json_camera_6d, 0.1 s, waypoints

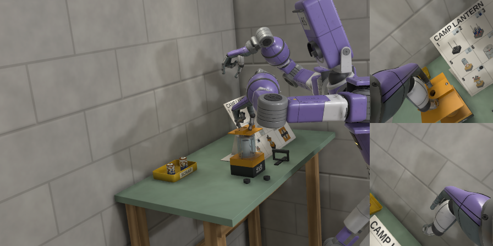R 208 -228 1989, -22 91 34, -91 -32 26, 28, tips 16 17 124, 15 77 126, 6 44 74, -10 40 66. L 242 16 1759, 11 97 22, 80 5 -60, 18, tips 15 -23 124, 15 -68 125, 7 -45 63, -10 -43 56. Base. Camera 643, -11 -97 -23
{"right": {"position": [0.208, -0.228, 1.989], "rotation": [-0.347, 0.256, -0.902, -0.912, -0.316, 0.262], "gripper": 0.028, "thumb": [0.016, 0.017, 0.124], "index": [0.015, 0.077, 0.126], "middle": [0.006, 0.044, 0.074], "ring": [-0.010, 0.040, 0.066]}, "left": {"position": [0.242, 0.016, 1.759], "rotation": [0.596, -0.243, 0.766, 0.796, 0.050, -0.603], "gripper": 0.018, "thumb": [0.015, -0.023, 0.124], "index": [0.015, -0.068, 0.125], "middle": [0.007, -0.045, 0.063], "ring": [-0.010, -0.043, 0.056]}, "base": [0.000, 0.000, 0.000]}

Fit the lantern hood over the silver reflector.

{"right": {"position": [0.208, -0.228, 1.989], "rotation": [-0.348, 0.259, -0.901, -0.912, -0.315, 0.262], "gripper": 0.027, "thumb": [0.016, 0.017, 0.124], "index": [0.015, 0.077, 0.126], "middle": [0.006, 0.044, 0.074], "ring": [-0.010, 0.040, 0.066]}, "left": {"position": [0.244, 0.032, 1.763], "rotation": [0.587, -0.261, 0.767, 0.802, 0.055, -0.595], "gripper": 0.004, "thumb": [0.018, -0.043, 0.119], "index": [0.018, -0.049, 0.119], "middle": [0.007, -0.045, 0.062], "ring": [-0.010, -0.042, 0.057]}, "base": [0.000, 0.000, -0.001]}
